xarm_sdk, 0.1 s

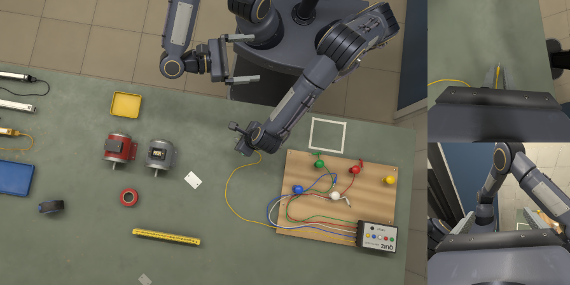R 290 -159 1151, -30 95 -7, 95 30 5, 110. L 471 -139 871, -11 -31 -95, -94 34 0, 18. Base. Camera 674 -182 2056, -14 -4 -99, -21 98 -1
right.set_servo_cartesian([289.9, -159.3, 1151.3, 145.7, -85.2, 142.0])
right.set_gripper_position(850)
left.set_servo_cartesian([470.9, -138.5, 870.7, -179.9, -19.0, -109.6])
left.set_gripper_position(140)
base.move(0.0, 0.0, 0.0)

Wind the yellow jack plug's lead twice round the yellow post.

right.set_servo_cartesian([289.8, -159.4, 1151.4, 145.8, -85.1, 141.9])
left.set_servo_cartesian([470.8, -138.6, 866.3, -179.9, -19.0, -109.6])
base.move(-0.1, 0.1, 0.0)
